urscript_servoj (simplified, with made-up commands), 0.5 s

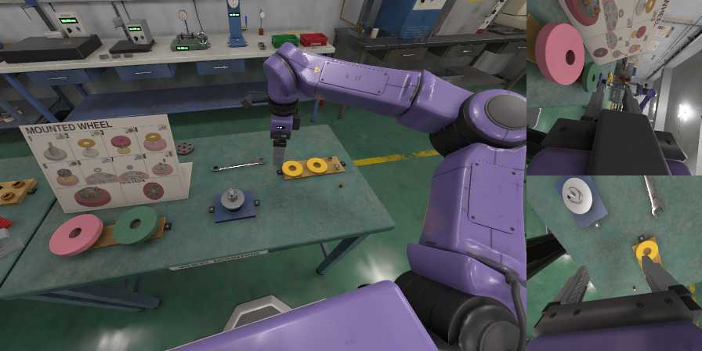R joints 122 41 74 97 77 114 -54, 497 -162 228, 0 0 -100, 94 -35 0, 94. L joints 156 48 -48 87 93 -116 -15, 414 507 172, 54 -82 -20, 7 -19 98, 35. Torso joints 734. Base. Head -14 50. Camera 125 -19 585, 62 -16 -77, -25 -97 0
right: servoj([2.1281, 0.7102, 1.2911, 1.6903, 1.3431, 1.9821, -0.9386])
right: rq_move(0)
left: servoj([2.7213, 0.8366, -0.8426, 1.5207, 1.6313, -2.0213, -0.2664])
left: rq_move(160)
set_torso([0.734])
set_base([0.000, 0.000, 0.0000])
set_head([-0.2513, 0.8788])

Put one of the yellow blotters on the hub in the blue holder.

right: servoj([1.9523, 0.7793, 1.2461, 1.5841, 1.2563, 1.8342, -0.3430])
left: servoj([2.7202, 0.9464, -0.9622, 1.6287, 1.7567, -1.8600, -0.4775])
set_base([0.000, 0.000, -0.0002])
